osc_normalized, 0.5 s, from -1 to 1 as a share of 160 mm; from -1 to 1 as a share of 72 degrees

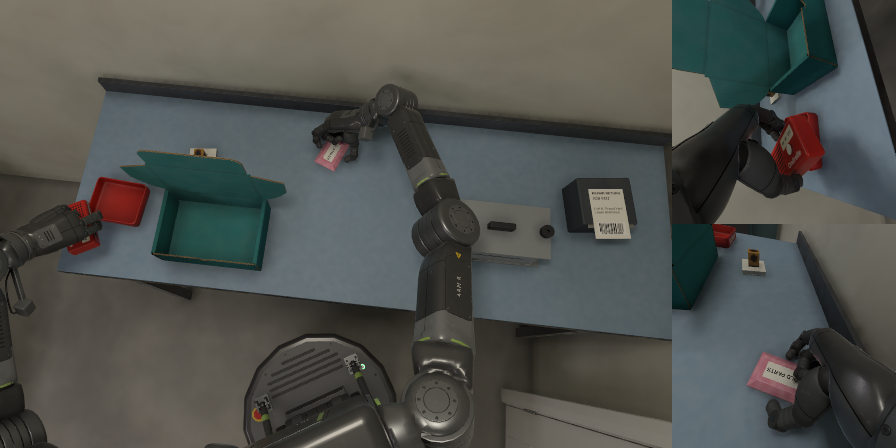R 590 -304 8, -27 32 -91, 79 61 -2, 41, tips 15 8 117, 15 85 118, 6 44 74, -9 40 66, -21 39 60. L 603 271 115, 50 4 -86, -1 100 4, 54, tips 15 -12 125, 24 -80 125, 6 -82 125, -10 -43 56, -22 -42 51. Base. Camera 151 -124 1050, 25 -11 -96, -40 -92 0

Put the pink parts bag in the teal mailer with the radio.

[-0.006, 0.006, -0.024, 0.000, 0.000, 0.000, 0.23, 0.001, 0.022, -0.031, 0.000, -0.027, -0.035, 0.000, 0.000, 0.000, 0.000, 0.000, 0.000, 0.000, 0.000, 0.000, 0.002, 0.000, -0.001, 0.000, 0.000, 0.000, 0.18, 0.009, 0.000, 0.003, 0.000, 0.000, 0.000, 0.000, 0.000, 0.000, 0.000, 0.000, 0.000, 0.000, 0.000, 0.000, 0.000, 0.000, 0.000]
